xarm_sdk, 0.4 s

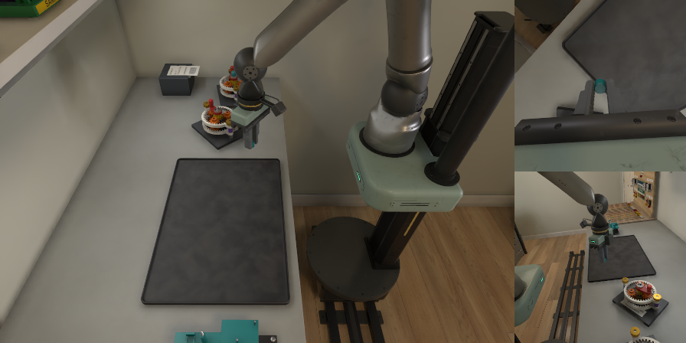R 455 84 101, 0 0 -100, 57 82 0, 17. Base. Camera 441 762 662, 0 -71 -71, -100 0 1
arm.set_servo_cartesian([455.1, 84.2, 101.4, 179.9, -0.1, 145.4])
arm.set_gripper_position(131)
base.move(0.0, 0.0, 0.0)

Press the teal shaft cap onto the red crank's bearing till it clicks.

arm.set_servo_cartesian([503.6, 6.0, 131.8, 180.0, 0.1, 145.4])
arm.set_gripper_position(61)
base.move(0.0, -0.1, 0.0)
